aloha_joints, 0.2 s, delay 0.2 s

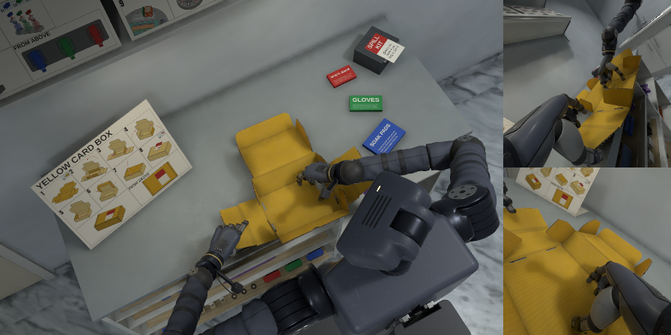R joints 40 38 -81 105 21 -46 64, 442 -36 867, -9 23 -97, 93 37 0, 47, tips 15 3 124, 15 86 126, 6 44 73, -10 40 65, -21 40 58. L joints 2 70 -47 106 -8 18 52, 394 229 911, 29 -41 -86, -50 70 -51, 49, tips 15 -3 124, 15 -89 125, 6 -43 74, -10 -40 66, -21 -39 59. Torso joints 831. Base. Camera -132 300 2530, 40 -11 -91, -45 -89 -9
[0.032, 1.225, -0.827, 1.858, -0.139, 0.321, 0.909, 0.51, 0.015, -0.003, 0.124, 0.015, -0.089, 0.125, 0.006, -0.043, 0.074, -0.010, -0.040, 0.066, -0.021, -0.039, 0.059, 0.695, 0.655, -1.411, 1.837, 0.369, -0.804, 1.115, 0.49, 0.015, 0.003, 0.124, 0.015, 0.086, 0.126, 0.006, 0.044, 0.073, -0.010, 0.040, 0.065, -0.021, 0.040, 0.058, 0.831, 0.000, 0.000, 0.000]

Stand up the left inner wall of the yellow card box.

[0.561, 1.312, -1.245, 2.043, -0.737, 0.240, 1.641, 0.48, 0.015, -0.005, 0.124, 0.015, -0.089, 0.125, 0.006, -0.043, 0.074, -0.010, -0.040, 0.066, -0.021, -0.039, 0.060, 0.681, 0.650, -1.415, 1.817, 0.357, -0.791, 1.119, 0.47, 0.015, 0.005, 0.124, 0.014, 0.088, 0.126, 0.006, 0.044, 0.073, -0.010, 0.040, 0.065, -0.021, 0.040, 0.057, 0.829, 0.000, 0.000, 0.000]
